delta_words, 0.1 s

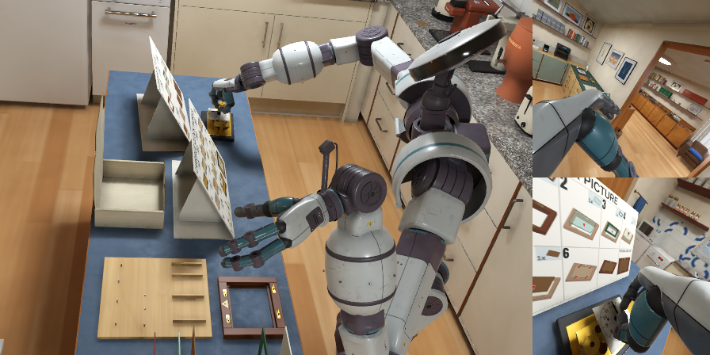R 12 1307 2233, -6 100 6, -64 -9 76, 0, tips 24 44 134, 27 71 136, 8 56 78. L 63 786 913, -90 44 8, 14 11 98, 119, tips 21 14 152, 30 -130 154, 6 -130 154. Base. Camera 1396, 9 58 81, 99 -15 0

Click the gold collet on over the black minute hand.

R right 0 open 1t500499500i500501500m500500499 L down 1 tipaway 0 B500500500
